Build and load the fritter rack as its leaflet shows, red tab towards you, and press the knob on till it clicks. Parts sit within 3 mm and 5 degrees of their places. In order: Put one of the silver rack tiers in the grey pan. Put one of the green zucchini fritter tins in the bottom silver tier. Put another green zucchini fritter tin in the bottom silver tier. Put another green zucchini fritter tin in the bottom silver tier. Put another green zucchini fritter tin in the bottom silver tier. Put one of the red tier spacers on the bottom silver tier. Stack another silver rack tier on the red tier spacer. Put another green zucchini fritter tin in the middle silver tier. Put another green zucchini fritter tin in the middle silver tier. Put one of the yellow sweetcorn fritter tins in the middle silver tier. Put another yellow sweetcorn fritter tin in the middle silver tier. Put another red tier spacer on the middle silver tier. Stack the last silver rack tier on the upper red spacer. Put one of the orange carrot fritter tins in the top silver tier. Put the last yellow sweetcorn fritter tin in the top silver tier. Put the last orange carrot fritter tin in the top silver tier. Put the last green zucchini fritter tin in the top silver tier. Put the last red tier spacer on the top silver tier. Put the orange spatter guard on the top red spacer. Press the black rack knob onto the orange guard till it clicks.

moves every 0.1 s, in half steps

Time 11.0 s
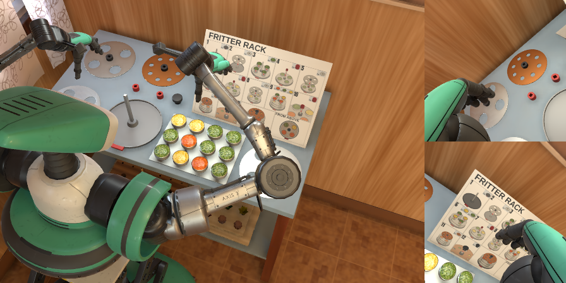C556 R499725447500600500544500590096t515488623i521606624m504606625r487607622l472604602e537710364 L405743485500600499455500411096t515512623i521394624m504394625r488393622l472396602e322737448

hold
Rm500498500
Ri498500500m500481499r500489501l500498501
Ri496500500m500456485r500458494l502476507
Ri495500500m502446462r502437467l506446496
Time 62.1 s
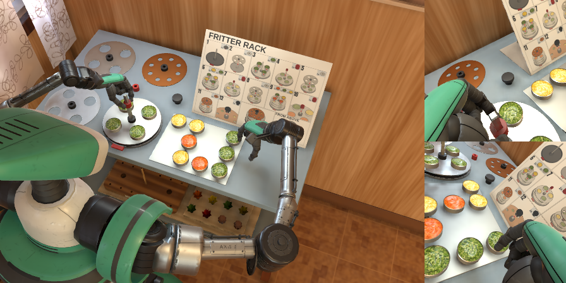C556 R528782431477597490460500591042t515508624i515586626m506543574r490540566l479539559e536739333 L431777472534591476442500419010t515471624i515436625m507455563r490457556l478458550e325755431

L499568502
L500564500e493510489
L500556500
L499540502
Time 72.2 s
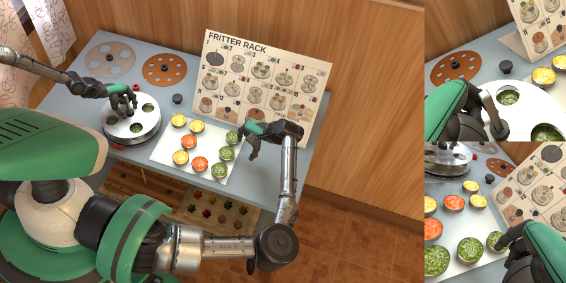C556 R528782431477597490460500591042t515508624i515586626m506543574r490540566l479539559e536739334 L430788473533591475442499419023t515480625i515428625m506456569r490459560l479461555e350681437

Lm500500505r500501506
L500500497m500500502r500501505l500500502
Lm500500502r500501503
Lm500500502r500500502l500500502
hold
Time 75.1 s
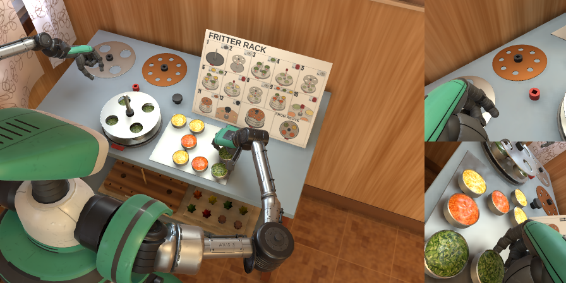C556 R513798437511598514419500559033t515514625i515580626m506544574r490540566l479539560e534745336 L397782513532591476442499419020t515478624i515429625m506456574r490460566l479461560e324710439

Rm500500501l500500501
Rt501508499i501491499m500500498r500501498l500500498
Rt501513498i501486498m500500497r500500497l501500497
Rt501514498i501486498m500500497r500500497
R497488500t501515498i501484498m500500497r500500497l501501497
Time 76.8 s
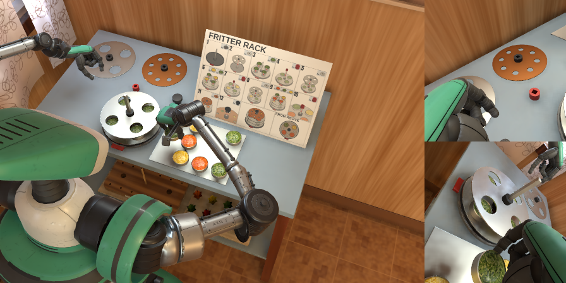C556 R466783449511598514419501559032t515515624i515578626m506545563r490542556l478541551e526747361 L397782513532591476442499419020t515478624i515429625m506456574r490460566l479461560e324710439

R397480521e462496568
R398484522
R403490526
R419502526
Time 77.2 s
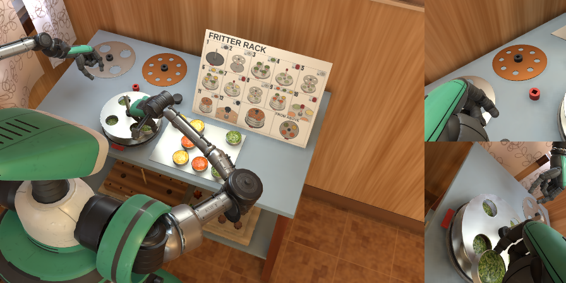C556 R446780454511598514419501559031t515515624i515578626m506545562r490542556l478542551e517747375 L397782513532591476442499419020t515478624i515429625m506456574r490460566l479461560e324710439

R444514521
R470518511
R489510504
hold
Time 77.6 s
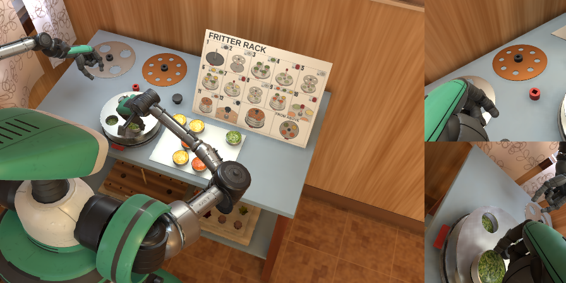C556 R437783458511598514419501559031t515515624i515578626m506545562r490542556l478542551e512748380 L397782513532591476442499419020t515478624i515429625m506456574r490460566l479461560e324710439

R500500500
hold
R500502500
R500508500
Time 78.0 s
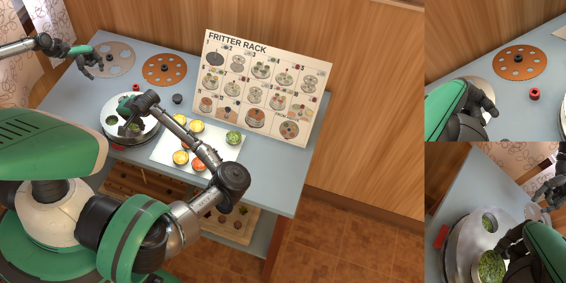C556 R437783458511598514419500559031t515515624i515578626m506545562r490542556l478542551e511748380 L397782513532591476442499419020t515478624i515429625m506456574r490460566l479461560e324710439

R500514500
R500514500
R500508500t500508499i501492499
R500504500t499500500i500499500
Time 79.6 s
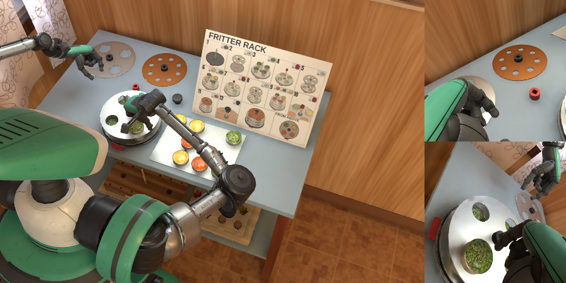C556 R446781458511599512428499569043t515507624i515586626m506544574r490541564l478540558e516748376 L397782513532591476442499419020t515478624i515429625m506456574r490460566l479461560e324710439

R605496499498536506500l501500501e545490449
R609500500496538505500r500499501
R609500500498538506500r500499501
R609502497496538507500l500499501
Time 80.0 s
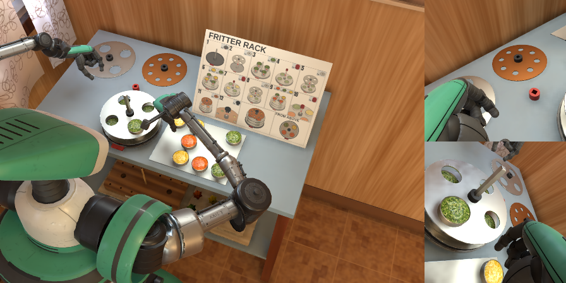C556 R468780457509599508448498586042t515508624i515586626m506544574r490540566l479540559e524746365 L397782513532591476442499419020t515478624i515429625m506456574r490460566l479461560e324710439

R609502497498538506500
R609506494496538505500
R609510491496538505500
R607514487498538506500e521490453
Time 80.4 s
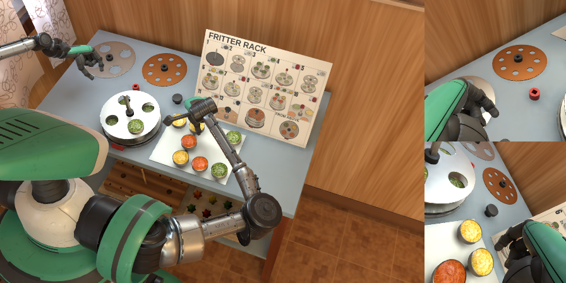C556 R490782456506600504473498596042t515508624i515586626m506544574r490540566l478539560e529746355 L397782513532591476442499419020t515478624i515429625m506456574r490460566l479461560e324710439

R607518487498538506500e519490456
R604524490498536506500e512494463
R602528493498536506500
R583530496497530503500
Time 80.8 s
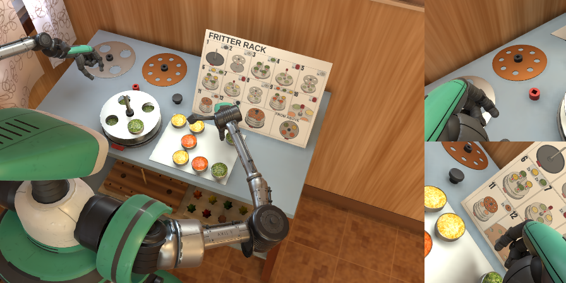C556 R512786453502600501499499600042t515508624i515586626m506544574r490540566l478539560e532744347 L397782513532591476442499419020t515478624i515429625m506456574r490460566l479461560e324710439

R558532499497524503500
R530520501499514502500
R510508500
hold
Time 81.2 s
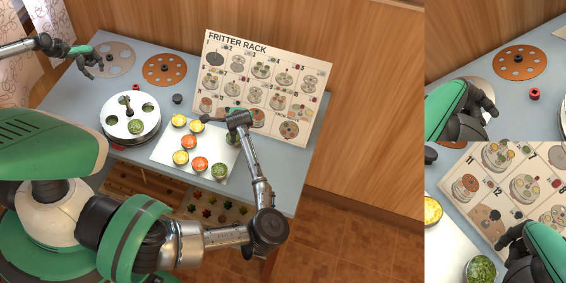C556 R520791453500600500511500599042t515508624i515586626m506544574r490540566l478539560e532745346 L397782513532591476442499419020t515478624i515429625m506456574r490460566l479461560e324710439

hold
hold
R500514500t500501500
R500530500i500499500
R498536499t500506500i500494500m500500499r500500499l500500499
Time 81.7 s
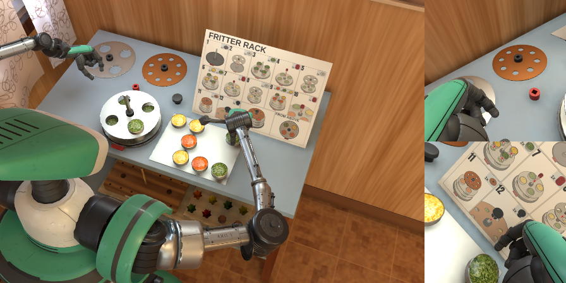C556 R519794453500600500511500599041t515508624i515586626m506544574r490540566l478539560e532746346 L397782513532591476442499419020t515478624i515429625m506456574r490460566l479461560e324710439

R500530500t500504500i500496500m500500501r500501500l501500500
R500520500t500504500i500493500m500500501r500501500
R500512500t500503500r500500501
Rt500503500i500495500
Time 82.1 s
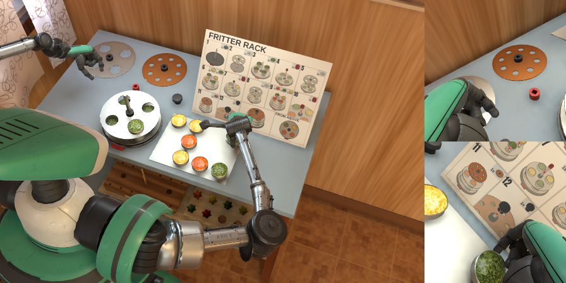C556 R520798453500600500511500599034t515513624i515580626m506544575r490541566l479539560e531748346 L397782513532591476442499419020t515478624i515429625m506456574r490460566l479461560e324710439

Rt500502500
Rt501507499i501492499m500500498r500500498l500500498
Rt501513499i501486498m500500497r500500497l500500497
R498496499t501514499m500500497r500500497
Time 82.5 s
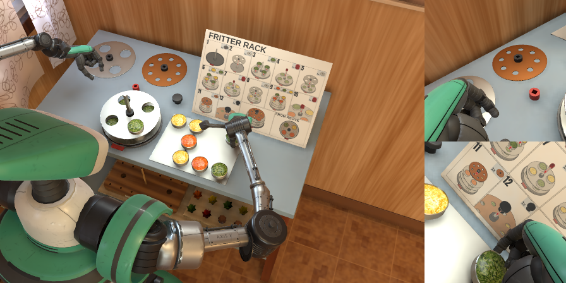C556 R519798453500600500511500599032t515514624i515578625m506544573r490540565l479539558e531748346 L397782513532591476442499419020t515478624i515429625m506456574r490460566l479461560e324710439

R493478502t501516498i502484497m500500497r500500497l501500497
R485458509m500500497r500500497
R460450524m500500497r500500497l501501498
R434456536m500500497r500500497l500500498
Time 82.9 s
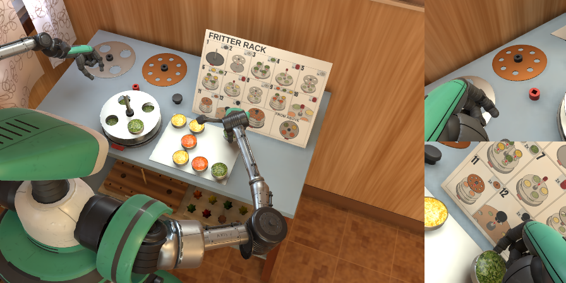C556 R516792455500600500511500599032t515514624i515577625m506544569r490540561l480539555e531747348 L398782512532591476442499419020t515478624i515429625m506456574r490460566l479461560e324710439

R412466547e479498563
R402476549i501485498m500500497r500501497l500500498
R398480551
R398480548m500500497l500501499
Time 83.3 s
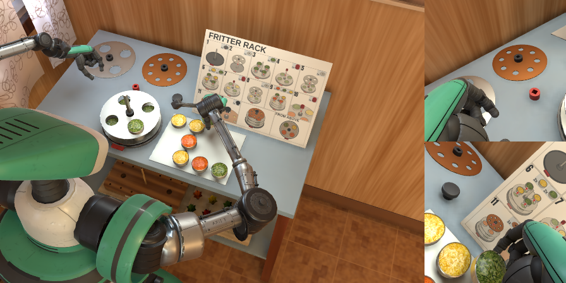C556 R497787465500600500511500599031t515514624i515578625m506544565r491541558l479539552e525748363 L397782513532591476442499419020t515478624i515429625m506456574r490460566l479461560e324710439

R398482548501500498500m500501498r499501499l500501499
R400482549
R398482551e442490574
R400480549m500500499r500501499l500501499e439484571
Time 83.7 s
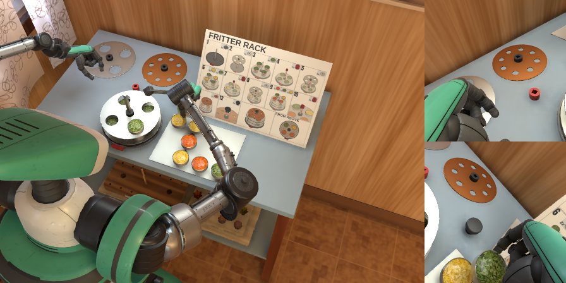C556 R476783476501600500511500599032t515514624i515578626m506545563r490541557l479540552e514747378 L397782513532591476442499419020t515478624i515429625m506456574r490460566l479461560e324710439

R398480548
R398482548
R398482551
R398482548
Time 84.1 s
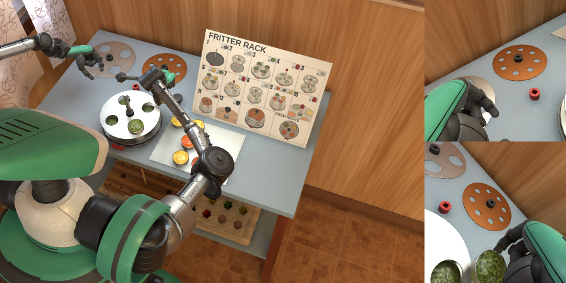C556 R455780486500600500511500599032t515514624i515578626m507545563r490542556l478541551e498744391 L397782513532591476442499419020t515478624i515429625m506456574r490460566l479461560e324710439

R398482545e412462550
R398486538e419444545
R404494509e443442531
R414508478e470456517
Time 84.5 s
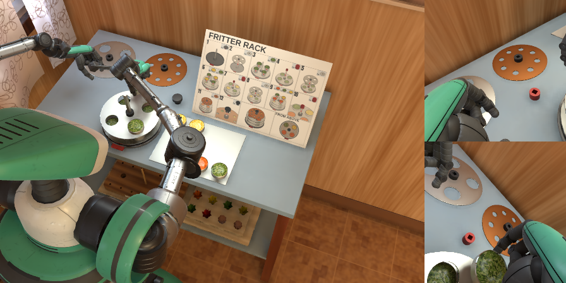C556 R434777493501600500511500599032t515514624i515578626m507545563r490542556l478541551e482735400 L397783513532591476442499419020t515478624i515429625m506456574r490460566l479461560e324710439

R436522465e488474508
R461530468500500500500e497492503
R483520483
hold
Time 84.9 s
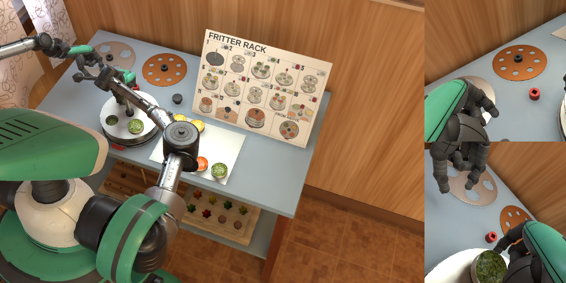C556 R425782488501600500511500599032t515514624i515578626m507545563r490542556l478541551e481732401 L397782513532591476442499419020t515478624i515429625m506456574r490460566l479461560e324710439

hold
hold
R500506500
R500514500
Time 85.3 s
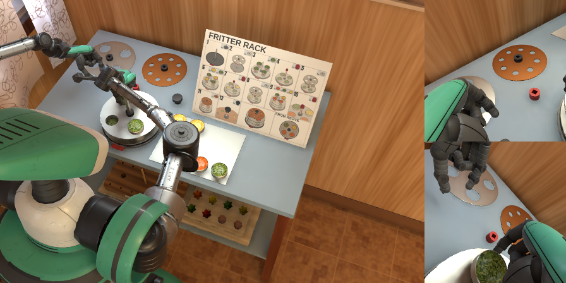C556 R425782488501600500511500599032t515514624i515578626m507545563r490542556l478541551e481732401 L397782513532591476442499419020t515478624i515429625m506456574r490460566l479461560e324710439

R500516500
R500514500t500512498i501488498r500501500
R500508500t500504500i500496500
R500504500t500499500i500501500r500499500
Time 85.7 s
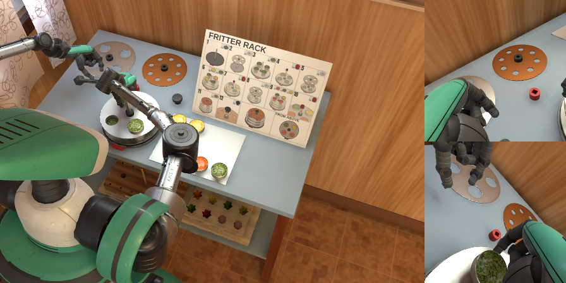C556 R425786488501600500511500599032t515514624i515578626m507545563r490543556l478541551e480734401 L397782513532591476442499419020t515478624i515429625m506456574r490460566l479461560e324710439

Rt500499500i500501500r500499500
Rt500499500i500502500
Rt500498500i500502500
Rt500495500i500506500m500500502r500500501l500499501
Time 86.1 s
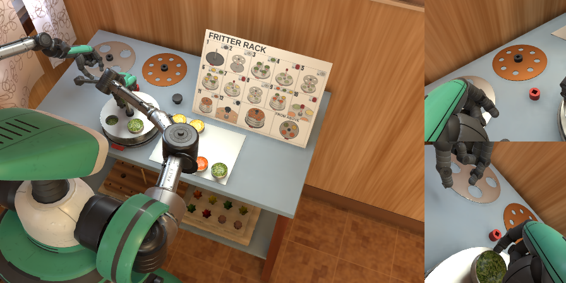C556 R425786488501600500511500599037t515511624i515581626m507545563r490542556l478541551e480734401 L397782513532591476442499419020t515478624i515429625m506456574r490460566l479461560e324710439

Rm500499506r500498503l500499503
Rm500498507r500499506
R502488501m500499507l501499506
R505470507501498498500m500500505r500500503l501499504
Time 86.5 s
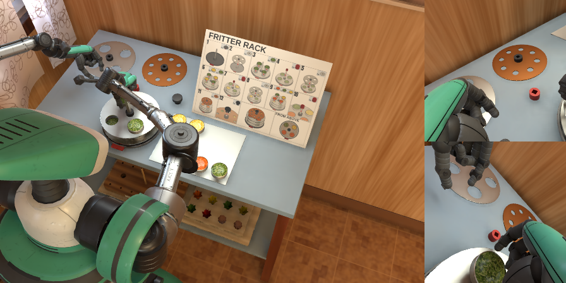C556 R425784488501600500511500599042t515507624i515586626m507543571r490541562l479540556e480733401 L397782513532591476442499419020t515478624i515429625m506456574r490460566l479461560e324710439

R521462522501494496500m500501504r500500502l500500503
R542470540499490494500t500501500r500500502l500500502
R568484540499488494500r500500502
R590492520501490493500r500500502
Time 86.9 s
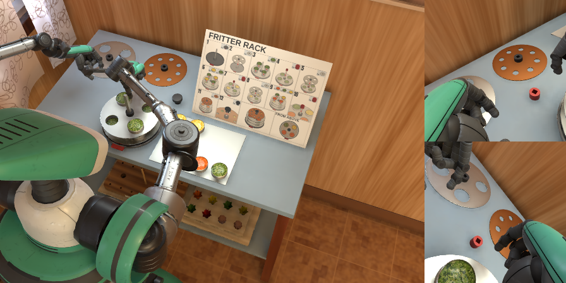C556 R435779495505600500504500600042t515508624i515586626m506544574r490540565l479539559e481731401 L397782513532591476442499419020t515478624i515429625m506456574r490460566l479461560e324710439

R601500490501490493500l500500501e579496477
R600510463501488493500e596498465
R591520446499486492500r500500501
R583528437500486490500
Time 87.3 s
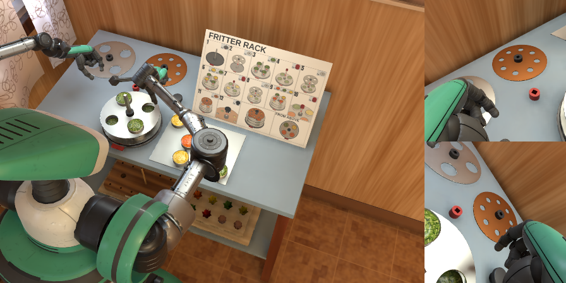C556 R455782487511599502495499600042t515508624i515586626m506544574r490540566l478539559e499731395 L398782513532591476442499419020t515478624i515429625m506456574r490460566l479461560e324710439

R577532432499486492500
R576532430499488492500
R565534440498490493500e563506443
R548534454498492493500
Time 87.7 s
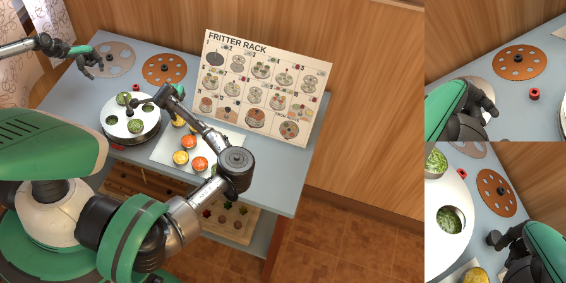C556 R470788474516599503487499599042t515508624i515586626m506544574r490540566l478539559e515734382 L397782512532591476442499419020t515478624i515429625m506456574r490460566l479461560e324710439

R527524473498494496500
R510514488
hold
hold
hold
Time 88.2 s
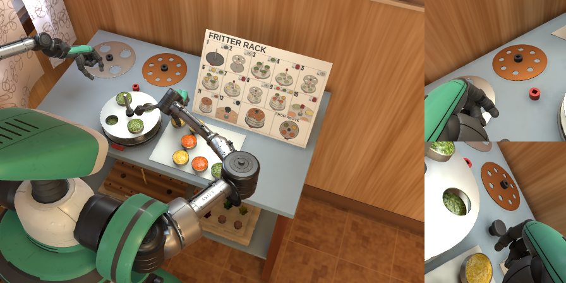C556 R472791472518598503485500599042t515508624i515586626m506544574r490540566l478539559e518734379 L397783513532591476442499419020t515478624i515429625m506456574r490460566l479461560e324710439

R500514500
R497528500t500505500i500496500m500500499r500500499l501500499
R497536500t500501500i500499500m499500500r499500500l501500500
R499530502t500502500i500498500
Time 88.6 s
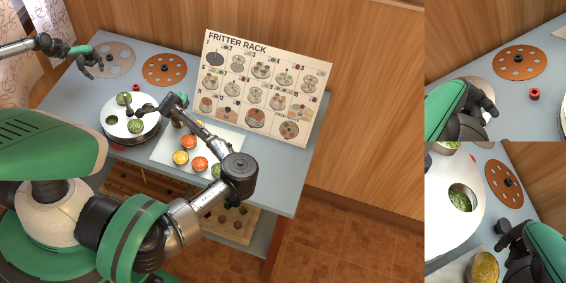C556 R472795472518598503485500599038t515511624i515584626m506544574r490540566l479539559e517736379 L397782513532591476442499419020t515478624i515429625m506456574r490460566l479461560e324710439

R500522500t501507500i501493500m500500499r500500499l500500499
R500512500t500504500i500496500m500500501r501500500l500500501
Rt500503500i500495500l500500501
Rt500502500m500500501
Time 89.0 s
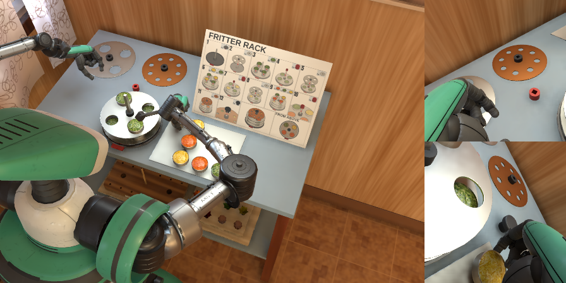C556 R472799472518598503485500599033t515514625i515579626m506544574r491540566l479539560e517738379 L397782513532591476442499419020t515478624i515429625m506456574r490460566l479461560e324710439

Rt501508499i501491499m500500497r499500498l500500498
Rt501514498i501486498r499500497
R500496497m500500497l501500497
R497478497500498500500t500516498i501484498m501500497r500500497l501501497
R493454499m501500497r500500497
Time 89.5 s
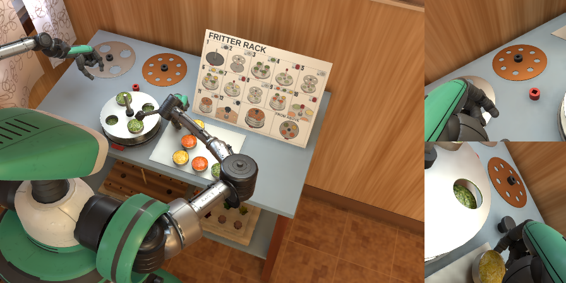C556 R471796472518598503484500599031t515515624i515578626m506544570r490540562l479540556e517738379 L397783513532591476442499419020t515478624i515429625m506456574r490460566l479461560e324710439

R478434498500496500500m500500497r500500497l500500498e502468507
R465424495500494500500t501515498m500500497r500501497l500500498e498462512
R452414492500492500500e492460516
R445408491500492500500m500500497r500501497l500501498e486460520
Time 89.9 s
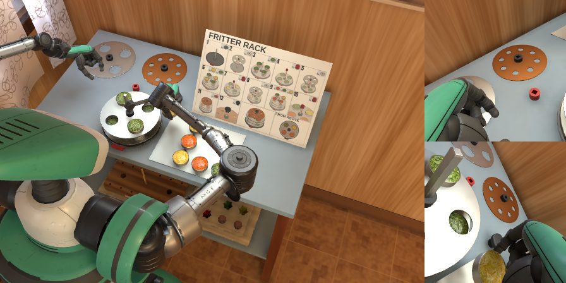C556 R464780471517598504480500598031t515515624i515578626m507544566r490541559l478540554e517731381 L397782513532591476442499419020t515478624i515429625m506456574r490460566l479461560e324710439

R440408492500492500500e481460523
R438412490498492499500m500500497r500501498l500501498e477460525
R430418484498492499500
R420432478500490500500
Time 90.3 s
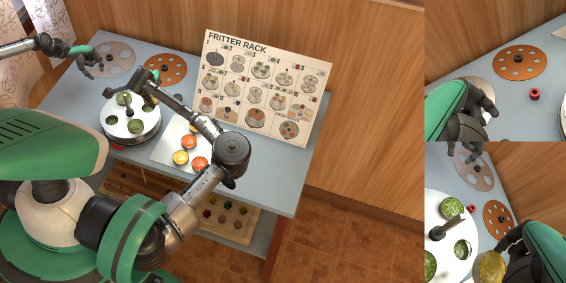C556 R450763469518598505474500597031t515515624i515578626m506544563r490542556l478541551e512723386 L397782513532591476442499419020t515478624i515429625m506456574r490460566l479461560e324710439

R409452472500490500500m500501499r500501499
R403470467500490500500
R400492464500490500500
R403512469500490500500e452496530
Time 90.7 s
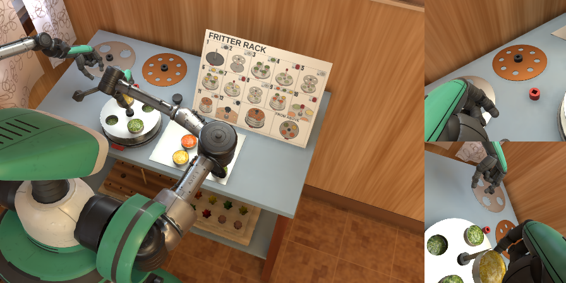C556 R430758462517598506467500594032t515515624i515578626m506545562r490543556l478542551e504719392 L397782513532591476442499419020t515478624i515429625m506456574r490460566l479461560e324710439

R416544488500490500500e450510529
R432568506500490500500e454526524
R452588520499490502500e461540519
R467590527500492500500
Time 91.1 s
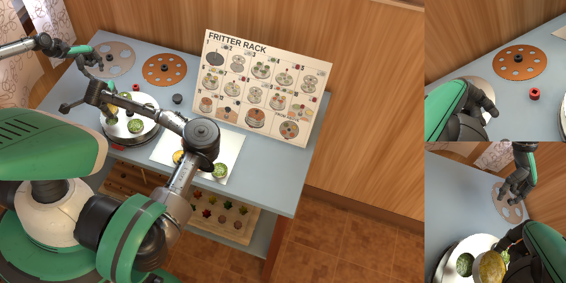C556 R417773464517598506461501592032t515515624i515578626m506545562r490543556l478542551e494723397 L397782513532591476442499419020t515478624i515429625m506456574r490460566l479461560e324710439

R485580521
R495560509502498501500
R502534501
hold
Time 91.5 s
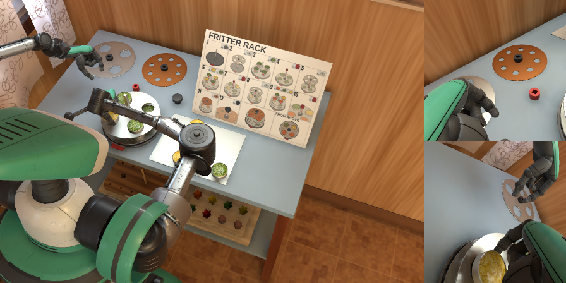C556 R416783466517598507460500591032t515515624i515578626m506545562r490543556l478542551e491730398 L397782513532591476442499419020t515478624i515429625m506456574r490460566l479461560e324710439

hold
hold
R497506500
R496512502
R497514500
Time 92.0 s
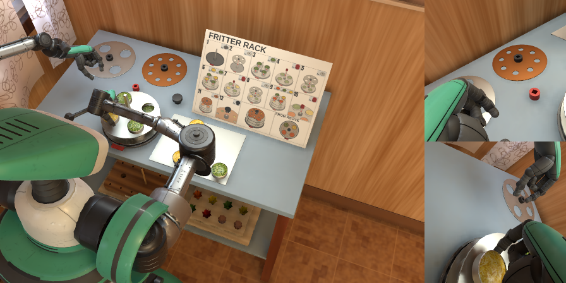C556 R416785466517598507460500591032t515515624i515578626m506545562r490543556l478542551e491731398 L397782513532591476442499419020t515478624i515429625m506456574r490460566l479461560e324710439

R500510500t501512498i502489498
R500506500t500504500i500496500
Rt500499500i500501500
R500500500t500499500
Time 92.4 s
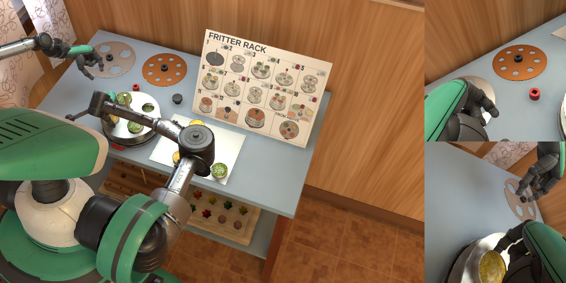C556 R415786466517598507460500591033t515514624i515579626m506545562r490543556l478542551e491732398 L397782513532591476442499419020t515478624i515429625m506456574r490460566l479461560e324710439

Rt500498500i500502500
Rt500498500i500502500
R501500498t500495500i500506500m500499502r500499501l500499501
Rm500499506r500497503l500499504
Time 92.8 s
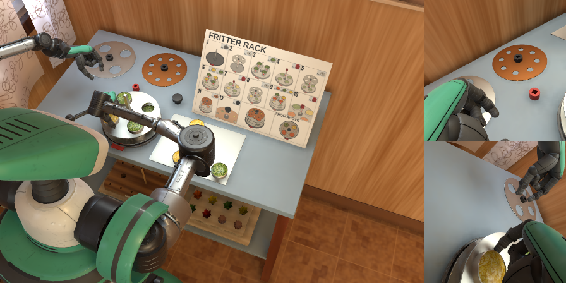C556 R415786466517598507460500591040t515510624i515584626m506544564r490542556l478541552e491732398 L397782513532591476442499419020t515478624i515429625m506456574r490460566l479461560e324710439

Rm500499508r500498506l500499503
R500488500m500499507l501498503
R500466500500498500500m500500505r500500503l501498503
R504442498499498502500m500500503r500500502l501499503e508470499
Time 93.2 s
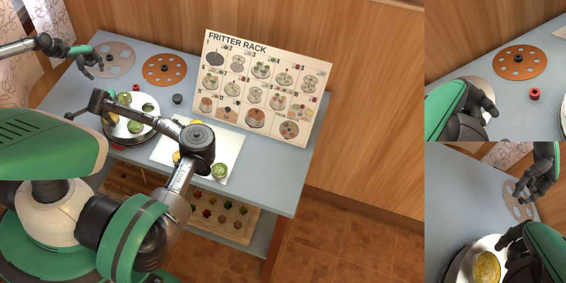C556 R416782466517598507459500591042t515507624i515586626m506543572r490540562l479539557e491731398 L397782513532591476442499419020t515478624i515429625m506456574r490460566l479461560e324710439

R512424492499496502500m500500502r500500502e519460495
R524410484497494503500r500500502l500500502e533458488
R539404478496492505500r500500502e545462480
R558414477496492505500r500500502e557470469
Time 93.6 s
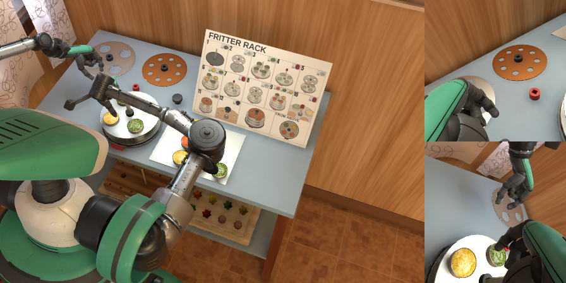C556 R421764463514599507455500589042t515507624i515586626m506543574r490540565l478538559e497723396 L397782513532591476442499419020t515478624i515429625m506456574r490460566l479461560e324710439

R583440481495490506500l500501501e574486455
R601474485495490506500
R613504489495490506500
R614524493496492505500
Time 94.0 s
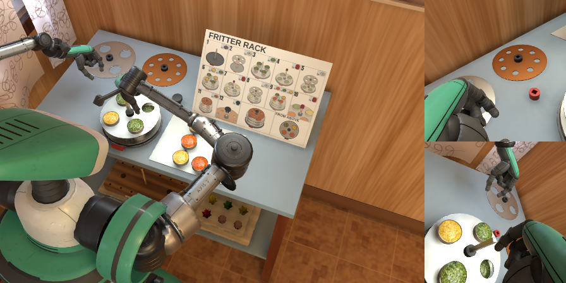C556 R442760460509599505449500586042t515507624i515586626m506543574r490540566l478539560e513723385 L397782513532591476442499419020t515478624i515429625m506456574r490460566l479461560e324710439

R612534496496492505500
R608540501496492505500e550524440
R604546506495492506500
R600556510496492505500
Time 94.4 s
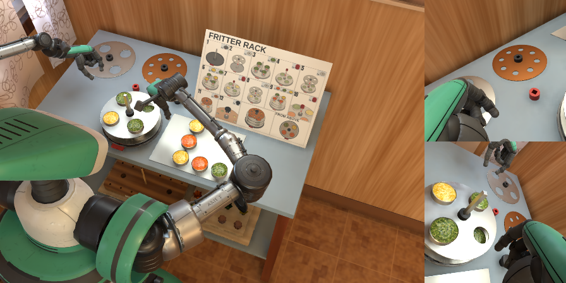C556 R464769460505600503444501583042t515507624i515586626m506543574r490540566l478539560e523728373 L397782512532591476442499419020t515478624i515429625m506456574r490460566l479461560e324710439

R594564515496492505500
R590570520496492505500
R585572523498492506500
R573570521498492506500
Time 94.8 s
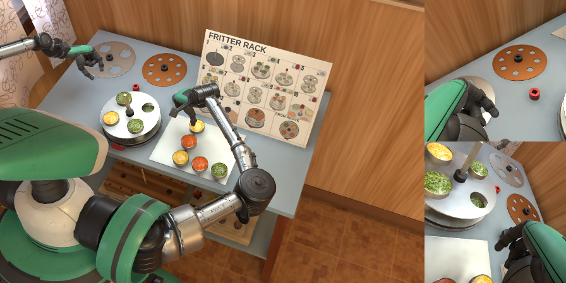C556 R482783464502600501439500580042t515507624i515586626m506543574r490540566l478539560e526736368 L397782513532591476442499419020t515478624i515429625m506456574r490460566l479461560e324710439

R554560516499494504500
R534544510499496502500
R515522504
hold
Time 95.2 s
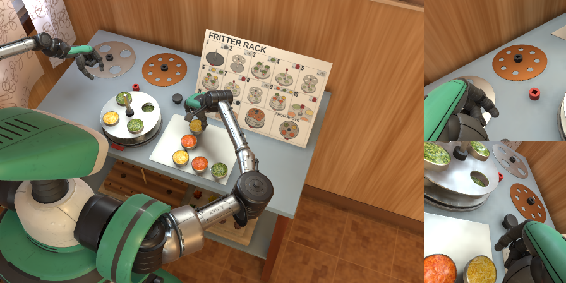C556 R488791466500600500437500578042t515507624i515586626m506543574r490540566l478539560e524740368 L397782513532591476442499419020t515478624i515429625m506456574r490460566l479461560e324710439

hold
hold
hold
R500514500t500503500i500497500
R500528500t501504500i501497500e500504500
